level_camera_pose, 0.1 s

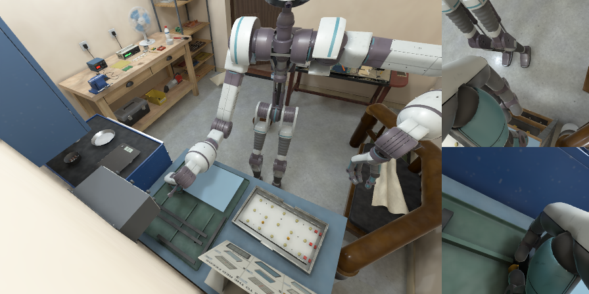R -362 978 575, -5 100 1, -74 -5 67, 5, tips 24 40 133, 26 77 135, 9 54 93. L 531 789 451, 7 89 -45, 28 -45 -85, 25, tips 22 -36 153, 30 -81 154, 6 -81 155. Base. Camera 992, -8 74 67, 99 10 0
R410745394495600501426495567005t500500500i500500500m500500500 L633697363507589455528455415025t500500500i500500500m500500500 B500500500

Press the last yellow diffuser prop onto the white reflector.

R410745394494600502426495567005 L633697363507589455528455416025
